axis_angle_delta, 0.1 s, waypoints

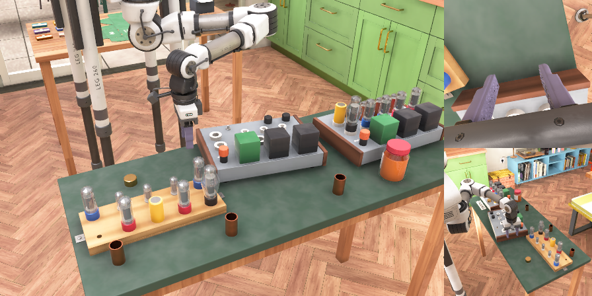R 552 -30 88, 0 0 -100, -96 27 0, 54. Base. Camera 1504 -473 729, -73 42 -54, 51 86 -1

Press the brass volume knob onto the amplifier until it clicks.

position: 0.3 -5.0 -1.2; rotation: -0.31 -0.12 -0.94 0.6
base: 0.0 0.0 0.0
